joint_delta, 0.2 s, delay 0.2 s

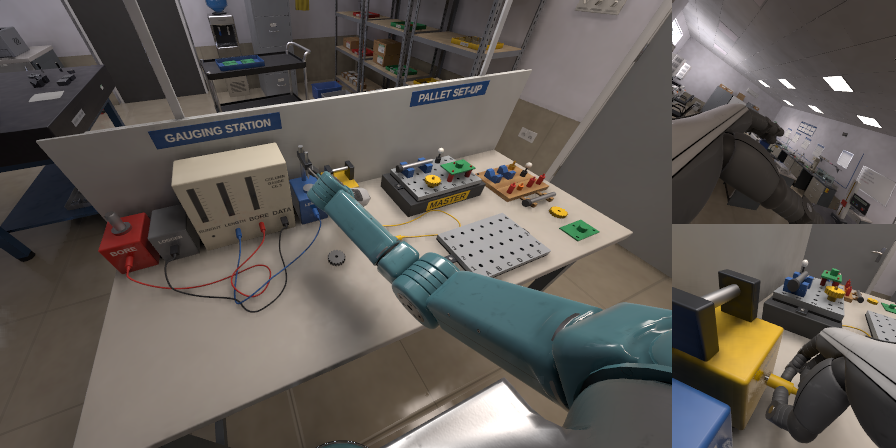R joints 48 4 -21 62 -26 -88 114, 650 -284 38, 47 0 -88, -1 -100 0, 1, tips 18 35 106, 19 57 107, 7 45 63. L joints 103 127 6 144 88 -94 120, 141 417 633, 99 12 -4, 10 -92 -37, 96, tips 15 12 123, 21 -106 124, 4 -106 125. Torso joints 335. Base. Head -22 45. Camera 133 -31 544, 66 -27 -71, -38 -93 0

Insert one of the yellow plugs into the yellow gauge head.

R543479501418490518526499t505525484i506477483m500501499 L496499498502496501504500
